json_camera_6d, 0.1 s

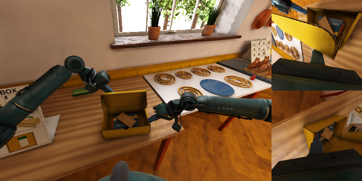R 75 152 508, -65 53 55, -75 -32 -57, 0. L -121 15 508, 55 55 63, -83 48 30, 0. Base. Head -7 37. Camera 516, 0 -80 -60
{"right": {"position": [0.075, 0.152, 0.508], "rotation": [0.122, 0.785, -0.607, -0.754, -0.325, -0.572], "gripper": 0.000}, "left": {"position": [-0.121, 0.015, 0.508], "rotation": [0.137, 0.686, -0.715, -0.827, 0.476, 0.299], "gripper": 0.000}, "base": [0.000, 0.000, 0.000], "head": [-0.125, 0.647]}

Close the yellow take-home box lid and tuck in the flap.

{"right": {"position": [0.075, 0.159, 0.510], "rotation": [0.121, 0.778, -0.617, -0.771, -0.318, -0.551], "gripper": 0.000}, "left": {"position": [-0.111, 0.053, 0.509], "rotation": [0.134, 0.641, -0.756, -0.792, 0.527, 0.308], "gripper": 0.000}, "base": [0.000, 0.000, 0.000], "head": [-0.124, 0.647]}
